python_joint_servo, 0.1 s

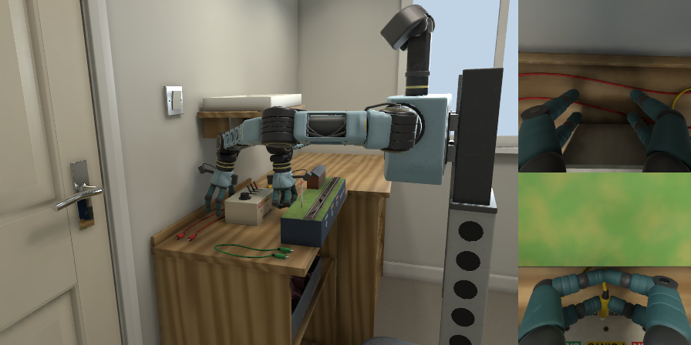R joints 81 -6 -91 70 -94 89 158, 416 109 28, -9 -2 -100, -15 99 0, 0, tips 19 -5 109, 19 5 109, -19 10 106, -19 -10 106. L joints 94 26 -109 65 -88 68 -42, 630 182 37, 20 3 -98, 15 -99 0, 67, tips 19 42 131, 19 -42 131, -19 -42 131, -19 42 131. Torso joints 626. Base. Camera -69 1189 418, 46 -86 -21, -88 -47 -3
right.servo_j([1.407, -0.111, -1.590, 1.225, -1.647, 1.549, 2.758])
right.gripper.move(0.000)
right.move_thumb(0.019, -0.005, 0.109)
right.move_index(0.019, 0.005, 0.109)
right.move_middle(-0.019, 0.010, 0.106)
right.move_ring(-0.019, -0.010, 0.106)
left.servo_j([1.644, 0.448, -1.909, 1.128, -1.537, 1.179, -0.726])
left.gripper.move(0.067)
left.move_thumb(0.019, 0.042, 0.131)
left.move_index(0.019, -0.042, 0.131)
left.move_middle(-0.019, -0.042, 0.131)
left.move_ring(-0.019, 0.042, 0.131)
torso.move(0.626)
base.move(0.000, 0.000, 0.000)

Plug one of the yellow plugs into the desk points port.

right.servo_j([1.408, -0.118, -1.591, 1.203, -1.645, 1.550, 2.718])
right.move_thumb(0.019, 0.012, 0.091)
right.move_index(0.019, -0.018, 0.080)
right.move_middle(-0.019, -0.011, 0.084)
right.move_ring(-0.019, 0.010, 0.085)
left.servo_j([1.647, 0.451, -1.909, 1.134, -1.537, 1.180, -0.724])
left.gripper.move(0.068)
